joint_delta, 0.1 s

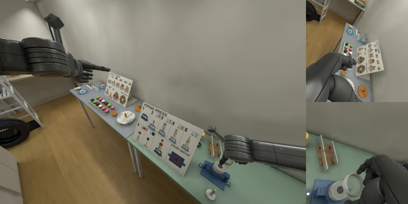R joints 97 62 -117 133 50 -97 133, 353 -317 189, 0 1 -100, 53 -85 -1, 42, tips 15 8 124, 14 86 126, 6 43 74, -10 40 66, -22 40 59. L joints -7 134 23 123 -111 55 -8, 494 301 543, 83 -37 -43, -29 -93 23, 96, tips 15 12 123, 21 -106 124, 4 -106 125, -13 -107 122, -28 -104 102. Torso joints 388. Base. Head 6 36. Camera 78 10 696, 81 9 -59, 11 -99 0

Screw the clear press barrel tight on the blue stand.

R522624463546373688198501t500501500i500500500m500500500r500500500l501499501 L499500500501498500502500 B500500500
